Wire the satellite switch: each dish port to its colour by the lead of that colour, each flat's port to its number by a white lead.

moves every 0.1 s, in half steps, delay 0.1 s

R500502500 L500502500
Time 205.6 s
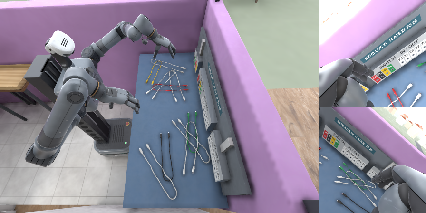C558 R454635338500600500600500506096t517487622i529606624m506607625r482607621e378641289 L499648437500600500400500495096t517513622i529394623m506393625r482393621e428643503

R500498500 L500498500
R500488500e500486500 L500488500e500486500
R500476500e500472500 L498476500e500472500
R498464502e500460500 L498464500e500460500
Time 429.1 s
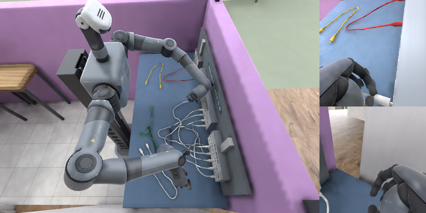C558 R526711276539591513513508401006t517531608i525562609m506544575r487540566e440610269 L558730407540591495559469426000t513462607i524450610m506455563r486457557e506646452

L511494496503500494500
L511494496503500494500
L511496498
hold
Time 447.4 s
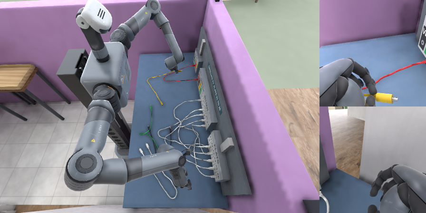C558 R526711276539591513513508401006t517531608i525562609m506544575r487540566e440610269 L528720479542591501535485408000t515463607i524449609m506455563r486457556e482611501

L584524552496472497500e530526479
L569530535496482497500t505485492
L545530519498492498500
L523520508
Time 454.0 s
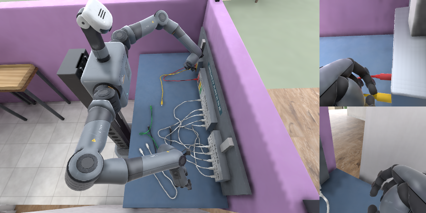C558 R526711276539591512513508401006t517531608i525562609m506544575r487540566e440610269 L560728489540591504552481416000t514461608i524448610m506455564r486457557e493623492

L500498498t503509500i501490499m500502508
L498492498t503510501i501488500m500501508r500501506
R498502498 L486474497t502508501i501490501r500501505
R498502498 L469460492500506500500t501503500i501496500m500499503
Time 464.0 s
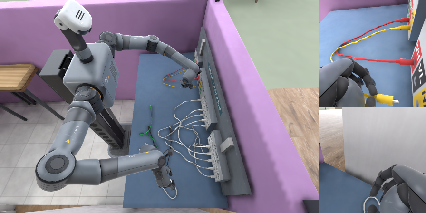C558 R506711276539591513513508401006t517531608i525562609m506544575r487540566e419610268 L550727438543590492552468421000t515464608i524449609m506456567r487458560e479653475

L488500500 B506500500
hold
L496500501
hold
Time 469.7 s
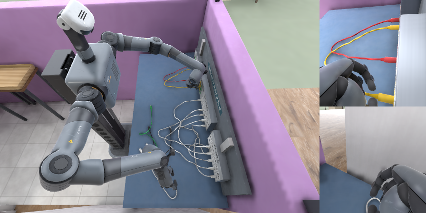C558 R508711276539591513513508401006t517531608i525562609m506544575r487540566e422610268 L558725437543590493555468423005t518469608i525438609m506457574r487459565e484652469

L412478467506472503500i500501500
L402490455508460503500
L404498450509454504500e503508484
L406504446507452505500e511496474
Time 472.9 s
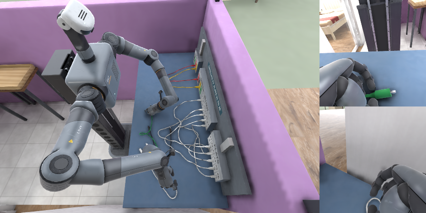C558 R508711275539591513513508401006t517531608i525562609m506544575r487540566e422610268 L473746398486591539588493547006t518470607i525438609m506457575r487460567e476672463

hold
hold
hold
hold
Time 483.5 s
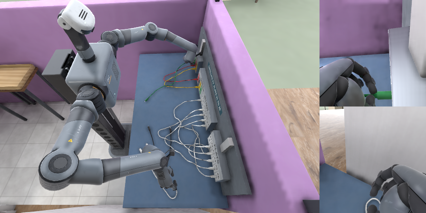C558 R508711275539591512513508401006t517531608i525562609m506544575r487540566e422610268 L559728510538591516543498410000t514460608i525446610m506455563r486457557e476641490

hold
R502504500 L497500493500500500500
hold
hold
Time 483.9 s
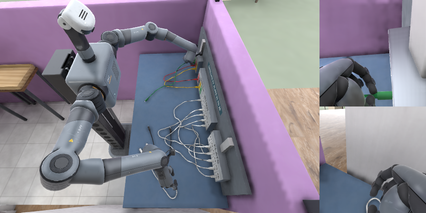C558 R509711276539591512513508401006t517531608i525562609m506544575r487540566e422610268 L559728510538591516543498410000t514461608i524447610m506455563r486457557e476641491

L499500494
L501500494t505490493i499512491m500501503r500501502
L503498494t503500497i500500496m500502507r500502506
R498502498 L499494494t503507499i501492498m500500507r500501506
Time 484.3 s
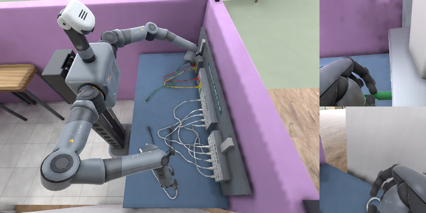C558 R509711276539591512513508401006t517531608i525562609m506544575r487540566e423610268 L559728510538591516543498410000t514461608i524447610m506455564r487458557e476641490

R498502498 L487476492t503508500i501491499m500500506r500501506
R498502498 L467460490498504500500t502508501i501492500m500500506r500501505
L441466477487520504500t500504501i500497501m500500504e450440564
L420480461477538506500t500501500r500500502
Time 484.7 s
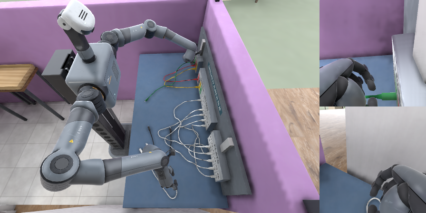C558 R509711275539591513513508401006t517531608i525562609m506544575r487540566e422610268 L557723508539591515541497409005t518469607i525438608m506456573r487460565e474636495

R498500502 L414490447474550509500
L414496439475558512500t500499500
L417500434477562512500
L419504432481564513500
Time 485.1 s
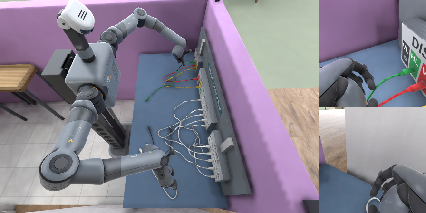C558 R508711276539591513513508401006t517531608i525562609m506544575r487540566e422610268 L539719497533593487509483402007t518470607i525437609m506456575r487460567e457625509

L421506430485564514500
L421508430490564512500
L423510431492564511500
L424512429495564507500
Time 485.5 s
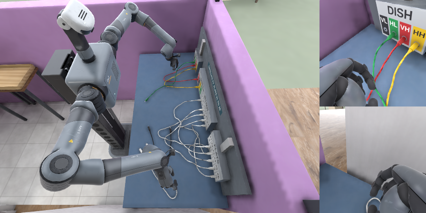C558 R508711276539591513513508401006t517531608i525562609m506544575r487540566e422610268 L521720482513593466467472410006t518469608i525437609m506456575r487460567e444620515

L426512429497562504500
L424514427498562502500
L424514427498562498500
L426514427499562494500
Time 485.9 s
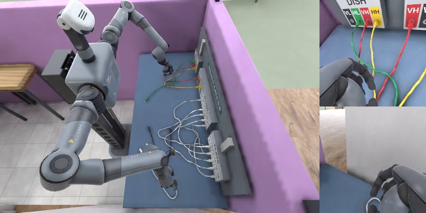C558 R508711276539591513513508401006t517531608i525562609m506544575r487540566e422610268 L504722466493593463430469436006t518469608i525437609m506456575r487460567e437618517

L426516427498562489500
L428520426494562487500
L426522425490564486500e502504500
L426524425489564484500
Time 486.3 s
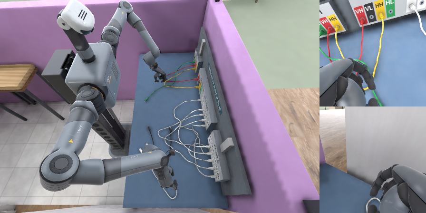C558 R508711276539591513513508401006t517531608i525562609m506544575r487540566e422610268 L488725450483593468407475475006t518469608i525437609m506456575r487460567e435619518

L430528426483562481500
L433534433481558480500e503538505
L450534450484542485500e499546504
L467532468489522492500e497544504
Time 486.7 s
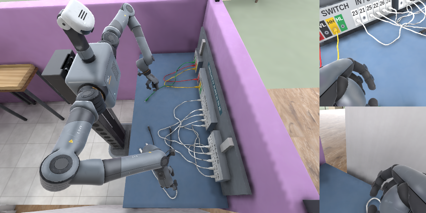C558 R508711275539591513513508401006t517531608i525562609m506544575r487540566e422610268 L472731435481592466403488522006t518469608i525437609m506456575r487460567e436624518

L486520485494508497500e495524503
hold
hold
hold
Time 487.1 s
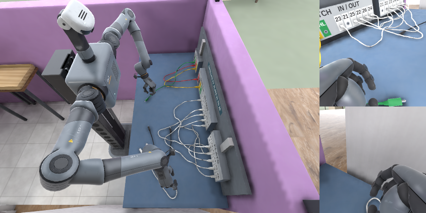C558 R508711276539591513513508401006t517531608i525562609m506544575r487540566e422610268 L468735430480591464406493533006t518469608i525437609m506456575r487460567e436630518

hold
L500504502
L497512495
L489526484500496500500e487540502
L485538481500494500500e475562503
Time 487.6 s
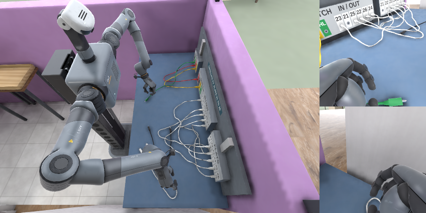C558 R508711276539591513513508401006t517531608i525562609m506544575r487540566e422611268 L468736430481591464406493533006t518469608i525437609m506456575r487460567e436631518

L486546485500494500500e467568502
L493542493e474556497
L496532497e482534499
L500518498
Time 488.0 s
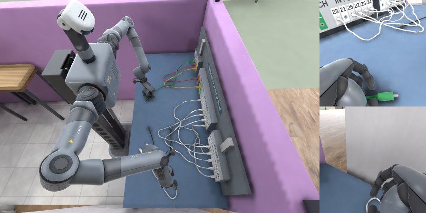C558 R508711276539591513513508401006t517531608i525562609m506544575r487540566e422611268 L465744427482591463405493529006t518469608i525437609m506456575r487460567e431644519

L500508498
hold
hold
hold
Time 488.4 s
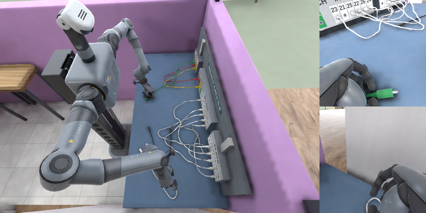C558 R508711276539591513513508401006t517531608i525562609m506544575r487540566e422610268 L465746426482591463405493529006t518469607i525438609m506456575r487460567e430646519

Lt500497501i500505500
hold
Li500505500
Lt499498501i499505500
Lt499498501i499505500
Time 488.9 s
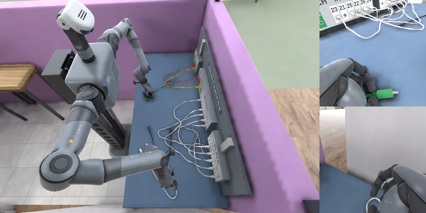C558 R508711276539591513513508401006t517531608i525562609m506544575r487540566e422610268 L465746426482591463405493529001t518467607i525443609m506456575r487460567e430646519

Lt499497501i499505500
Lt499497500i500501499
Lt500498499i500504498r500500499
Lt501492496i499509494m500500497r500500497
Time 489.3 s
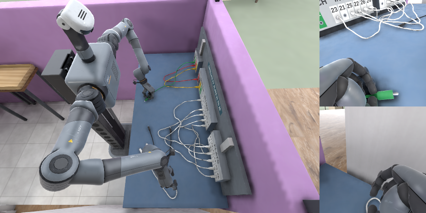C558 R508711276539591513513508401006t517531608i525562609m506544575r487540566e422610268 L465746426482591463405493529000t518465607i525446609m506456575r487460567e430646519

Lt502486493i499514491
L502494502t502485493i499514491m500500497r500500497
L502476502m500500497r500500497
L514452501500492500500t503487494i499512492m500500497r500500497
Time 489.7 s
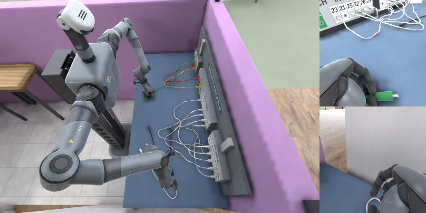C558 R508711276539591513513508401006t517531608i525562609m506544575r487540566e422610268 L465745427482591463405493529000t516464607i524449608m506456572r487460563e430646519

L535432500502478502500t502491496i499508495m500500497r500500497
L551430501501462504500t502493497i499506496m500500497r500500497
L561444501501446506500t502491496i499508495m500500497
L567460502501436508500t503490496i499509494m500500497r500499498
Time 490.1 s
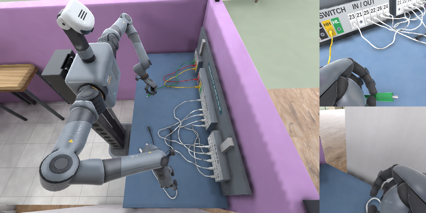C558 R508711275539591513513508401006t517531608i525562609m506544575r487540566e422610268 L474731427488591461401491509000t516464607i524449609m506456568r487460559e429639520

L571470503499432508500t503488495i499511493m500500497r500499498
L571478503497432508500t503487494i499512492
L571482501497432508500t504485493i499514491m500499498r500499499
L573484501497432506500t504486493i499513491
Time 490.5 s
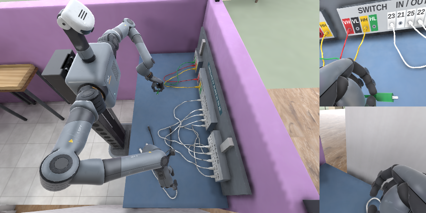C558 R508711276539591512513508401006t517531608i525562609m506544575r487540566e422610268 L489724427503590457410484460000t515464607i524449609m506456564r487459557e434646518

L571488499497432506500t503489495i499511493m500499500r500499500
L571492499497432506500t503492497i499508495m500500502r500500501
L573494499497432506500t503495498i500505497m500501503r500500502
L575494500497434506500m500501504r500501503e567548437
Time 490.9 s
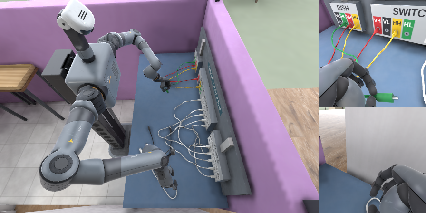C558 R508711276539591512513508401006t517531608i525562609m506544575r487540566e422610268 L505721428520589460442478422000t515464608i524449609m506455565r487458558e443661509

L573498499499434508500t502495498m500501504r500501504e581518438
L574500497497434508500e589492437
L576502498497434508500e585478436
L576504498497434508500m500500502r500500501e579472435
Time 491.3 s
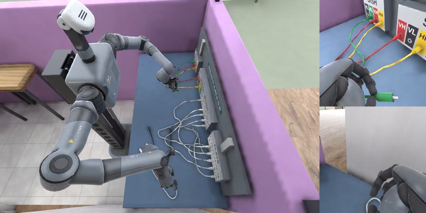C558 R508711276539591512513508401006t517531608i525562609m506544575r487540566e422610268 L522720427533590471487474404000t515464608i524449609m506456569r487459562e460666496

L578508498495434505500e573466434
L580512498493434505500e564470430
L584518499491434502500e551488422
L575524500494446501500
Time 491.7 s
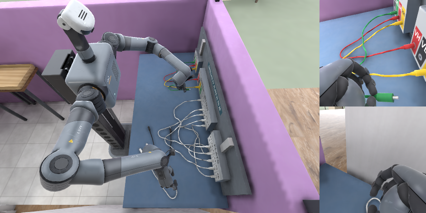C558 R508711276539591512513508401006t517531608i525562609m506544575r487540566e422610268 L539722427540591485535470411000t515464608i524449609m506456571r487459562e475660481

L557530500496470499500
L534524502498490498500
L513514505500498498500
hold
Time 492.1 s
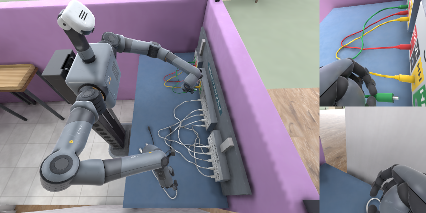C558 R509711275539591513513508401006t517531608i525562609m506544575r487540566e422611268 L550726427542590492553468421000t515464608i524449609m506456571r487459562e481661469

hold
Lm500500499
L512504500499504506500m500500498r500500499
L532506502497512514500
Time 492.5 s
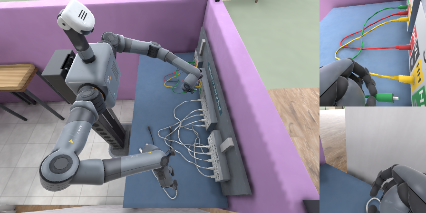C558 R508711276539591513513508401006t517531608i525562609m506544575r487540566e422611268 L550727427542590491552468421000t515464608i524449609m506456570r487459562e481661469

L535508500497514514500
L520516500499508508500
L506518499
L500512502
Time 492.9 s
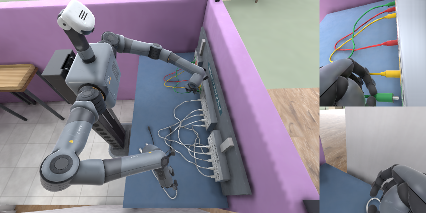C558 R509711275539591513513508401006t517531608i525562609m506544575r487540566e422611268 L556729427534593488549471418000t515464608i524449609m506456569r487459561e483659463

L500506502
hold
hold
hold
L502502500
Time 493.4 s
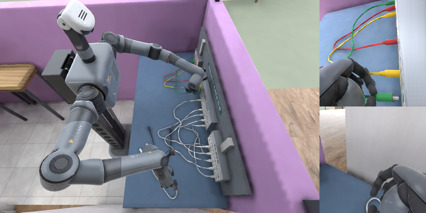C558 R508711276539591513513508401006t517531608i525562609m506544575r487540566e422611268 L556730427534593488549471418000t515464608i524449609m506456569r487459561e483659462

L506502501
L508502499
L510502500
L512502500
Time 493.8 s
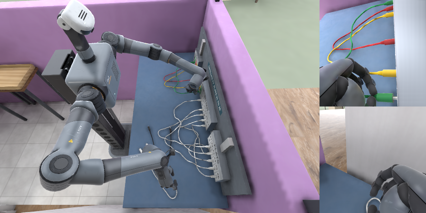C558 R508711276539591513513508401006t517531608i525562609m506544575r487540566e422611268 L557730427534593487549471418000t515464608i524449609m506456569r487459561e484659461

L512500500
L512498500498500498500
L510496502497502495500
L510494502497502493500t504495498i500506496
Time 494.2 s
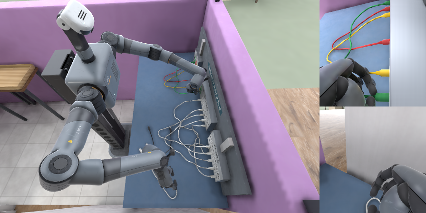C558 R508711276539591513513508401006t517531608i525562609m506544575r487540566e422611268 L558730427534593487549470418000t514464608i524449610m506456569r487459561e484659459

L510494502495502493500t504494497i499507495
L512494500495502493500t504493497i499508495
L512494500i499509495
L510494500499500496500t504492496r500500499
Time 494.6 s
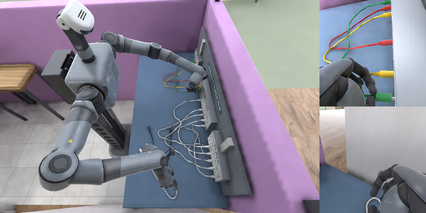C558 R508710276539591513513508401006t517531608i525562609m506544575r487540566e422611268 L558729428538591484547466418000t514463608i524448610m506456569r487459561e483659463

L510496500498500498500i499510494m500500499
hold
L509500498t505490495i499511493
hold
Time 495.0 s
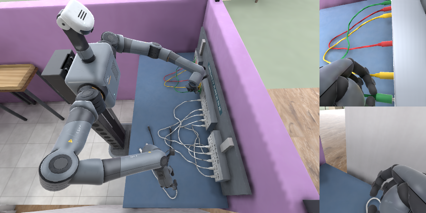C558 R508711276539591513513508401006t517531608i525562609m506544575r487540566e422611268 L559728428539591484547465419000t514463608i524448610m506456568r487459561e483659464

Lt505489494i499512492m500500499r500499499
hold
Lt505488493i499513491m500499498r500499498
hold
Lt505487493i499514491
L509500496
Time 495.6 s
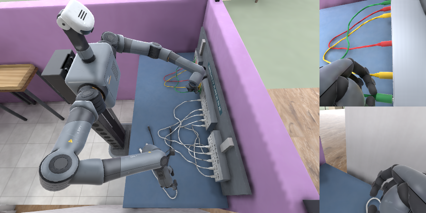C558 R508711276539591512513508401006t517531608i525562609m506544575r487540566e422611268 L559728428539591484547465419000t514463608i524448609m506455566r487458559e483659464

L513498494t506486492i499515490m500500499r500500499
L516498491
L518498491t506485491i499517488m500500498
L518498491
